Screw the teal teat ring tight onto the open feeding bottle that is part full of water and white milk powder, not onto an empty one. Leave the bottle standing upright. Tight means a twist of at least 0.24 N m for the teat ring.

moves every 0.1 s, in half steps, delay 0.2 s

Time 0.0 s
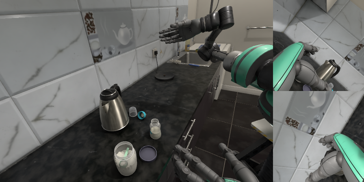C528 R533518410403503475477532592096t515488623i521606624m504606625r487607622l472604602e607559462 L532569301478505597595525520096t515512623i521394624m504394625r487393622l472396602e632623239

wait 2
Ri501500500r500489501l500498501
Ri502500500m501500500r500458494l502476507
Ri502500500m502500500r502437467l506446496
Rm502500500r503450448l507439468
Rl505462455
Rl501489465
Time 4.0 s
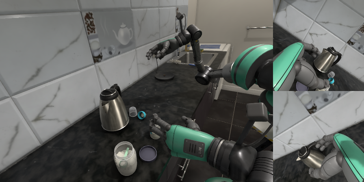C528 R516553421435547441440515578054t515513624i524582625m506583625r490541566l478539559e604599452 L518571332493531595599514503072t515495625i524409626m506408625r490460566l479461559e599606239

R467610516522478493500i500502500r500500501l500500501 L472552573481510489500
R470610513521480495500m500501500 L474560567482508491500
R471610509521484495500 L478564560482508491500e470500549
R473612503518486496500 L485570554486506493500
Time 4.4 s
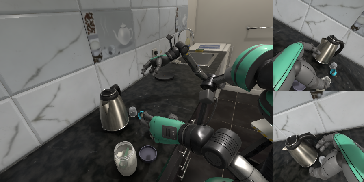C528 R511574424447559439429508570055t515512624i523582625m506582625r490540566l478539560e610607448 L513580345501543590600507495076t515498625i524408626m507407625r490460566l479461559e590604246

R475612499516490497500 L489576549488506493500
R478610496513492498500e527526478 L491578542491504495500
R481602493509496499500e522526476 L496574535
R486576491504498499500 L499558521498500499500
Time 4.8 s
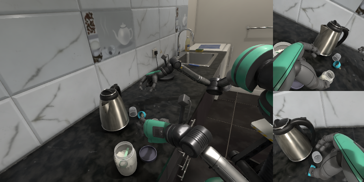C528 R505601425455568443422501563056t515512624i523582625m506582625r490540566l478539560e619614443 L509598357509552585599501489076t515498625i524408626m507407625r490460566l479461559e585605257

R493548491 L502538511
R498522495 L501516504
hold
hold
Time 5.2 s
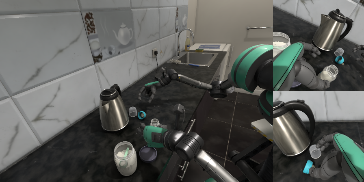C528 R503613423456569443421500562056t515512624i523582625m506582625r490540566l478539560e621616441 L509607361509553584599500489076t515498625i524408626m507407625r490460566l479461559e586608259

hold
hold
hold
R500496500
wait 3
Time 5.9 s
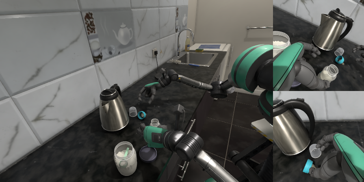C528 R503613423456569443421500562056t515512624i523582625m506582625r490540566l478539560e621616441 L509607361509553584599500489076t515498625i524408626m507407625r490460566l479461559e587608259

R498510495 L504508508t500496500i500504500m500505500
R496520488 L507516515
R493534483 L511528523t500499500i500499500m499500500
R494544476 L515534529t500496500i500502500m500502500
R491548473e503518480 L516538533t500499500i500501500m500501500
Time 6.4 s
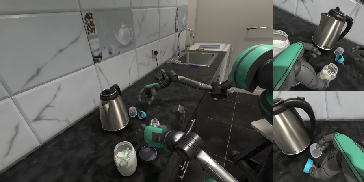C528 R502616421455569443421500562056t515512624i523582625m506582625r490540566l478539560e621617440 L510609363509553584599500489069t515495625i524411626m507412625r490460566l479461559e587609261

R489544473e499518478 L512536536t500497500m500503500
R486538474e494514481 L509530535t500491500i500504500m500506500r500500498l500499498
R487532478e493512485 L507524532t500501500i500501500m499500500r500500501l500500501
R489522483 L506518524m500498500r500500501l500500501
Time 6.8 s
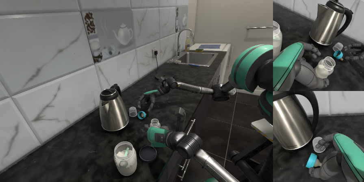C528 R501625417456569443421500562056t515512624i523582625m506582625r490540566l478539560e622620436 L513616369509553584599500489067t515494625i524412626m507412625r490460566l479461559e588612264

R493514489 L503510514i500498500r500500501
hold
hold
R500500500
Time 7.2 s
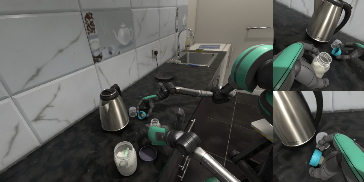C528 R498630413456569443421500562056t515512624i523582625m506582625r490540566l478539560e620622434 L514620374509553584599500489066t515494625i524413626m506412625r490460566l479461560e589614268

Rt500506500i500495500m500495500 L500500500t500496500i500504500m500505500
hold
R500498500i500495500m500495500 Li500504500m500505500
Rt500504500i500495500m500495500 Lt500497500i500504500m500505500
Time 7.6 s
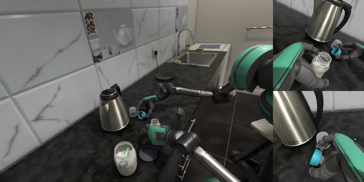C528 R498630413456569443421500562054t515512624i523581625m506581625r490540566l478539560e620622434 L514620374509553584599500489066t515494625i524413626m506413625r490460566l479461560e589614268

Rt500504500i500495500m500495500 Lt500496500i500504500m500505500
Rt500499500i500495500m500495500 Li500505500m500505500
Rt500503500i500499500m500499500 Lt500496500i500505500m500505500
Rt501510499i500497500m500497499r500500498l500500498 Lt500496500i500505500m500505500
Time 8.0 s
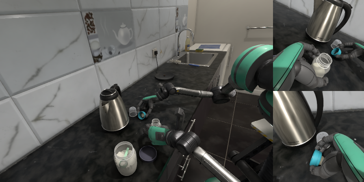C528 R498630413456569443421500562043t515517624i523575625m506575625r490540566l478539560e620622434 L514620374509553584599500489055t515489625i524418626m506420625r490460566l479461560e589614268

Rt501518497i500495499m500495498r500500497l501500497 Lt500496500i500506500m500505500
Ri499494499m500494498 Lt500498500i500502500m500501500
Rt501517497i499491498m500491498r500500497l501501497 Lt500491499i499503499m500503499r500500498l500500499
Ri499490498r500500497 Lt501485498i499506499m500506498r500500497l501500497
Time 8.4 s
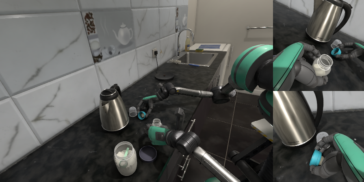C528 R498630413456569443421500562040t515519624i524574626m506574625r490540564l479539557e620622434 L514620374509553584599500489048t515487625i524424626m506425626r490460566l479461560e589614268

Rl501500498 Lt501483498i499507499m500507498r500500497
Rr500500497l500500498 Lt501483497i500509498m500509497r500500497l501499497
Lt501483497r500500497
Rr500500497l500500498 Li499509499r500500497l500500498
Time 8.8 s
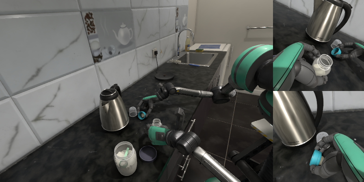C528 R498630413455569443421500562040t515519624i524573625m506574625r490540561l479540555e620622434 L514620374509553584599500489046t515485625i523424625m506425625r490460564l479461557e589614268

Lm499509498r500500497l500500498
Rr499501498l500501498
Lr500499497l500499498
hold
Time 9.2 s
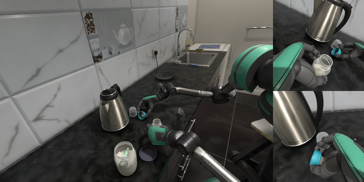C528 R498630413456569443421500562040t515519624i524573625m506574625r491540558l479540552e620622434 L514620374509553584599500489046t515485624i523424625m506425625r490460560l479460554e589614268

Rr500501499l500501499
Lr500499498l500499498
R500496500
R502484501t502517497r500502499
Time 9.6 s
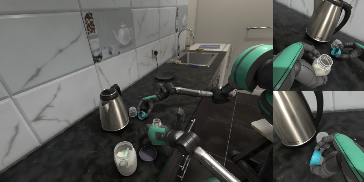C528 R498630413456569443421500562040t515519624i524573625m506574625r490541557l478541551e620622434 L514620374509553584599500489046t515485624i523424626m506425625r490459558l478459553e589614268

R504466501499500497500 Lr499498499
R509442499493508489500
R512426496485516476500e454484511
R512428490479524465500e431480509
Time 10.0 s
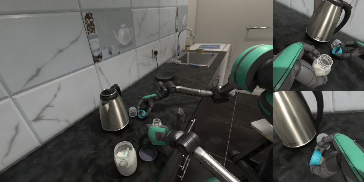C528 R498627413456570443421501562040t515519624i524573625m506573625r490543556l478541551e619621435 L514620374509553584599500489046t515485624i523424626m506425625r490458556l478458551e589614268

R511438483475530457500e416474508
R509452480472532454500e414466509
R509456480472530454500e422446523
R510464478473530452500e431428537
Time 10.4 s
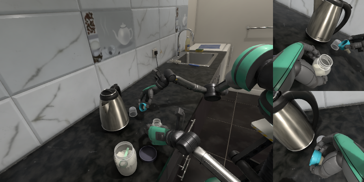C528 R501613411462571440436526572040t515519624i524573625m506573625r490543555l478541550e607617437 L514620374509553584599500489046t515485624i523424626m506425625r490457556l478458551e589614268

R510468478473530452500e440422536
R510472478472532454500e447426528
R508474477472532454500e455432520
R508480477472530454500e458440510
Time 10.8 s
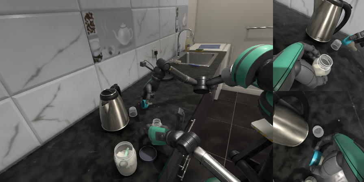C528 R503605406471569434467558575040t515519624i524573625m506573625r490543555l478541550e592604443 L514620374509553584599500489046t515485624i523424626m506425625r490457556l478458551e589614268

R508480477472530454500e464446504
R509482476472530454500e470452502
R509484476472532454500e475458499
R511488474472532454500e479466499
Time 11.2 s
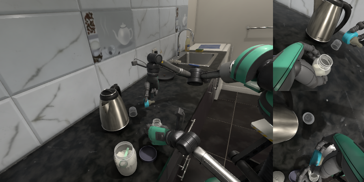C528 R505600400478564426512577563040t515519624i524573625m506573625r490543555l478541550e582589446 L513620374509553584599500489046t515485624i523424626m506425625r490457556l478458551e589613268

R510488474472530454500e485468501
R509492476472530454500e487470502
R509492476471532456500e494472506
R510494474471532456500e499474508
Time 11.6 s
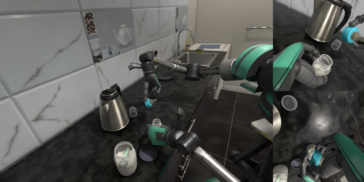C528 R508597395480555419551576540040t515519625i524573625m506573625r490543555l478541550e578582446 L514620374509553584599500489046t515485624i523424626m506425625r490457556l478458551e589614268

R511494474471532456500
R512496472471530456500
R512500472472530454500
R510500472472530454500
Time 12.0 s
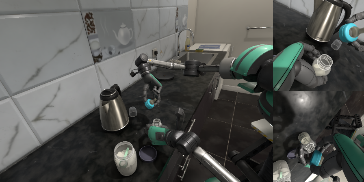C528 R509596390477547415577563514040t516519625i524573625m506573625r490543555l478541550e578579447 L514620374509553584599500489046t515485624i523424626m506425625r490457556l478458551e589614268

R512504472471532456500
R512506472471530456500
R512508472473528458500
R511510476477524464500
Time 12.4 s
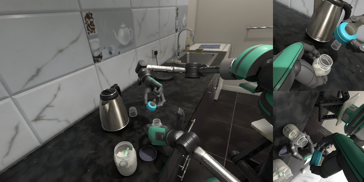C528 R511596384471538412593534484040t516519625i524573625m506573625r490543555l478541550e580583447 L514620374509553584599500489046t515485624i523424626m506425625r490457556l478458551e589614268

R509512480483520470500
R507512486489512483500
R505512487496506494500
R503508492498502499500
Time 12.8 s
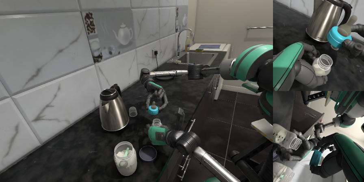C528 R513598378464533413593502462040t516519625i524573625m506573625r490543555l478541550e586586450 L514620374509553584599500489046t515485624i523424626m506425625r490457556l478458551e589614268

hold
hold
hold
R502508501
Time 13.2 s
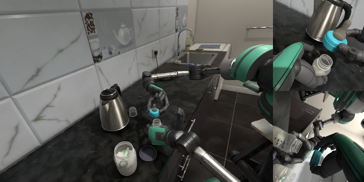C528 R514599377463532413592500461040t516519625i524573625m506573625r490543555l478541550e587586450 L514620374509553584599500489046t515485624i523424626m506425625r490457556l478458551e589614268

R506516502499500497500
R509528505497500497500
R508532507497500497500
R506530506
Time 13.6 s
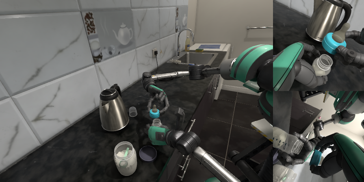C528 R514601377463532413592499461040t516519625i524573625m506573625r490543555l478541550e587587450 L514620374509553584599500489046t515485624i523424626m506425625r490457556l478458551e589614268

R506522502
R504512501
Lt500483497m500508498
R500500500
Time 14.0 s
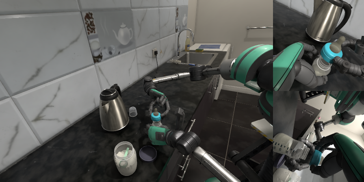C528 R516608378463531412592497461040t516519625i524573625m506573625r490543555l478541550e589588450 L514620374509553584599500489046t515485624i523424626m506425625r490457556l478458551e589614268

hold
hold
hold
R501500498498500499500
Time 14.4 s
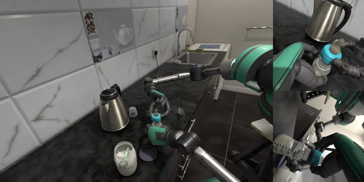C528 R516608378463531412592497461040t516519625i524573625m506573625r490543555l478541550e589588450 L514620374509553584599500489046t514485624i523424626m506425625r490457556l478458551e589614268

R501502498
R501506498498500499500
R501510498498500499500
R501514498
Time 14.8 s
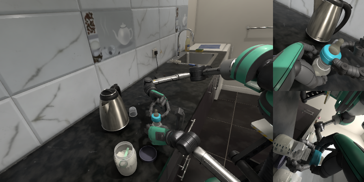C528 R516608378464531412592497461040t516519625i524573625m506573625r490543555l478541550e589589450 L514620374509553584599500489046t514485624i523424626m506425625r490457556l478458551e589614268

R502514501
R502516501
R500516500
R500516500
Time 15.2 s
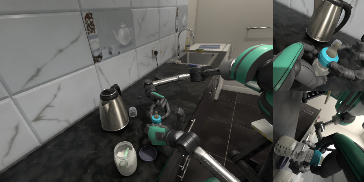C528 R516611378464530412592496461040t516519625i524573625m506573625r490543555l478541550e589590450 L514620374509553584599500489046t514485624i523424626m506425625r490457556l478458551e589614268

R500516500
R500510500
hold
hold
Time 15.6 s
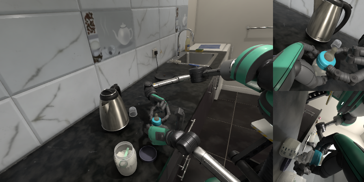C528 R516614378464530412592496461040t515519624i524573625m506574626r490543555l478541550e589591449 L514620374509553584599500489046t514485624i523424626m506425625r490457556l478458551e589614268

R500504500501508498500
R503504499501518498500
R507502498500532500500
R508502496500546500500
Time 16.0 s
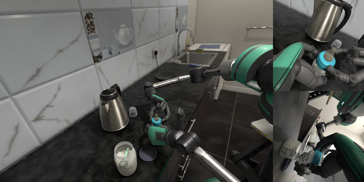C528 R516614378461530413590495458040t515519624i524573625m506574626r490543555l478541550e591590451 L514620374509553584599500489046t514485624i523424626m506425625r490457556l478458551e589614268

R508502495500552500500 Lt502483498m500509498
R509500493500552500500
R506502494500540500500
R503504497500526500500t501513498i499493499m500494498
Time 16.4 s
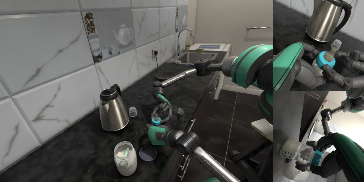C528 R517614378439530427576495435040t515519624i524573625m506574626r490543555l478541550e601580458 L514620374509553584599500489046t514485624i523424626m506425626r490457556l478458551e589614268

R501504498500514500500t500504500i500498500m500498500
R500502500t500499500i500501500m500501500
Ri500501500m500501500
Rt501499500i500502500m500502500
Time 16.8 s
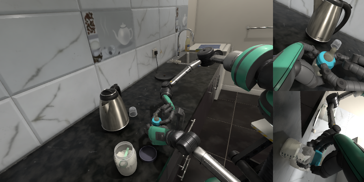C528 R517615377425530441560495420041t514518625i524573625m506574626r490543555l478541550e605567462 L514620374509553584599500489046t514485624i523424626m506425626r490457556l478458551e589614268

Rt501498500i500502500m500502500
Rt501495500i500506500m500505500r500499501l500499501
Rt500494500i500509500m500507500r500499502l501497503
Ri500509500r500498506l500499504
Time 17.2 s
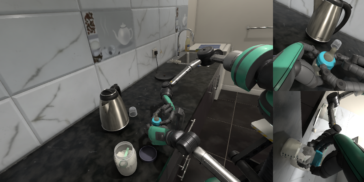C528 R517615377424530442560495420045t515516625i524576626m506577626r490543555l478541550e605567462 L514620374509553584599500489046t515485624i523424626m506425626r490457556l478458551e589614268

Ri500509500r500499504l500499504
Rr500499506l500500506
R503500499i501508500r500499505
R503498499t500498500i501510499m500502500
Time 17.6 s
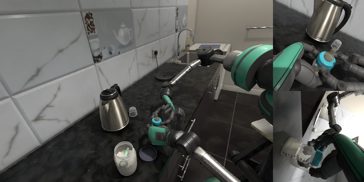C528 R517615378424530442560496420056t515511625i523581626m506583626r490541561l478539555e605567462 L514620374509553584599500489046t515485624i523424626m506425626r490457556l478458551e589614268

R506492500t500497500i501512499m500503500l501500501
R508484501503496499500r500500501
R508474503510478489500i502510499
R504466506518462479500e483572489
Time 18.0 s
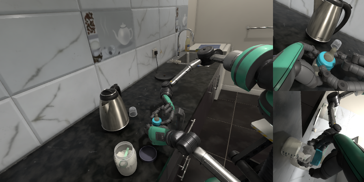C528 R517614378424530442560496420061t515509625i523585625m506585626r490540565l478539559e605565462 L514620374509553584599500489046t515485624i523424626m506425626r490457556l478458551e589614268

R498470510529454474500i501500500e453598472 Lt503483497i500509498
R494474504536448472500i499494501
R490482498544446473500i499493501
R488482493546442478500
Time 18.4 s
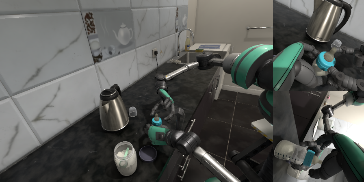C528 R519608379448549430579496439067t515508625i525593625m506586626r490540566l479539559e596581456 L514620374509553584599500489046t515485624i524424625m506425626r490457556l478458551e589614268

R488482491549440484500
R490486488549440488500i500499500e386468410
R490488486545446493500e411426434
R493490489537456498500e438400459
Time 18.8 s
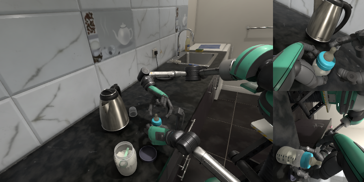C528 R518606378481573434595498470064t515508625i524587625m506586626r490540566l479539559e577586443 L513620374509553584599500489046t516485624i524424625m506426626r490457556l478458551e589614268

R496494494532464501500e458398468
R496496494529466502500e466400460
R495498490534460506500e469398446
R496498488539452510500e471402432
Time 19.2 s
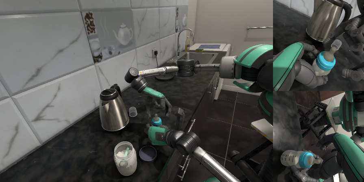C528 R517605377504590456600498507064t515508625i524587625m506586626r490540566l479539559e561563430 L514620374509553584599500489046t516485624i524424625m506426626r490457556l478458551e589614268

R497502490543448516500e478422432 Lt500483498
R497504490542448519500e486440440
R500508494534456517500e493456455
R501506496523470513500e499466468
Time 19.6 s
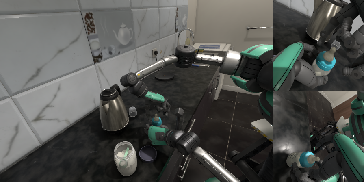C528 R516605376508598481593500536064t515508625i524587625m506586626r490540566l479539559e557549419 L513620374509553584599500489046t516485624i524424625m506426626r490457556l478458551e589614268

R503506499512484509500
hold
hold
hold
